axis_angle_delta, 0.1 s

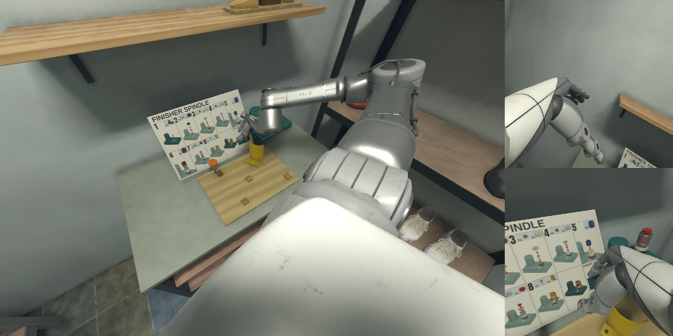R 526 -524 160, 51 32 -80, 51 -86 -1, 32, tips 13 17 134, 16 85 136, 7 47 80, -11 43 71. L 505 107 561, 48 -77 -43, -88 -42 -23, 104, tips 9 10 133, 25 -112 135, 6 -113 135, -11 -113 131. Base. Head -53 50. Camera 101 -63 679, 38 -51 -77, -80 -60 0

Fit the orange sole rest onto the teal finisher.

right position: -0.1 4.7 -0.8; rotation: -0.01 -0.07 1.00 9.0; gripper: 3.2; thumb: 0.0 0.0 0.0; index: 0.0 0.0 0.0; middle: 0.0 0.0 0.0; ring: 0.0 0.0 0.0
left position: 0.0 0.0 0.0
base: 0.0 0.0 0.0
